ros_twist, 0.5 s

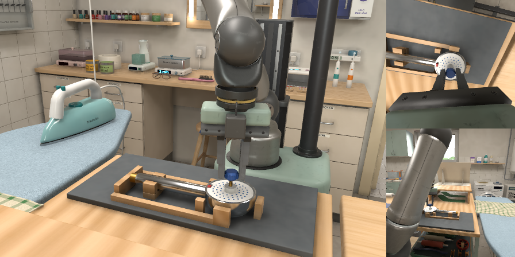R 459 23 969, 0 1 -100, -25 97 1, 25. Camera 1005 137 1240, -89 -31 -33, -33 94 2

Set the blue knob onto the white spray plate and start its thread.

twist: {linear: {x: 0.000, y: 0.001, z: -0.019}, angular: {x: 0.00, y: 0.00, z: 0.00}}
gripper: {position: 0.015}
